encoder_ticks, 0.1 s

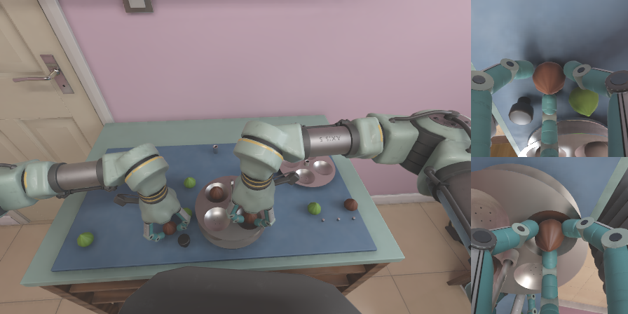R joints 84 18 -92 117 -133 106 73, 390 -10 102, 3 4 -100, -99 12 -3, 29, tips 0 -22 146, 20 11 146, -19 11 146. L joints 65 47 -82 125 -146 111 71, 383 202 34, 0 0 -100, 86 50 0, 38, tips 0 26 147, 24 -14 146, -24 -14 147. Torso joints 363. Base. Camera 107 7 598, 69 5 -72, 7 -100 0
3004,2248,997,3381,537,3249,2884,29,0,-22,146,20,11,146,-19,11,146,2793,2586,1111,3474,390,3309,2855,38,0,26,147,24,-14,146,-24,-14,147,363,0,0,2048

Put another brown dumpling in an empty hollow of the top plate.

3007,2246,999,3382,539,3251,2886,14,0,-19,145,16,9,144,-15,9,145,2792,2586,1111,3474,389,3308,2856,19,0,20,146,20,-12,146,-20,-11,147,363,0,0,2048
